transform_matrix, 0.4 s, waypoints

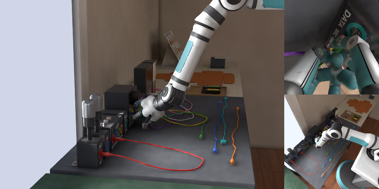R 751 -10 38, 62 -59 -51, 23 -49 84, 18, tips 0 14 124, 15 -7 145, 9 15 146, 16 -11 103, 22 8 80. Base. Camera 407 1730 519, 18 -96 -21, -98 -19 0
matrix: 0.747 0.231 0.623 0.751 0.643 -0.489 -0.590 -0.010 0.168 0.841 -0.514 0.038; gripper: 0.018; thumb: 0.000 0.014 0.124; index: 0.015 -0.007 0.145; middle: 0.009 0.015 0.146; ring: 0.016 -0.011 0.103; little: 0.022 0.008 0.080
base: 0.000 0.000 0.000

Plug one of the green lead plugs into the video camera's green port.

matrix: 0.740 0.233 0.630 0.755 0.650 -0.489 -0.582 -0.009 0.172 0.841 -0.514 0.039; gripper: 0.026; thumb: 0.000 0.028 0.102; index: 0.011 0.008 0.140; middle: 0.014 0.000 0.141; ring: 0.013 -0.017 0.093; little: 0.021 0.007 0.093
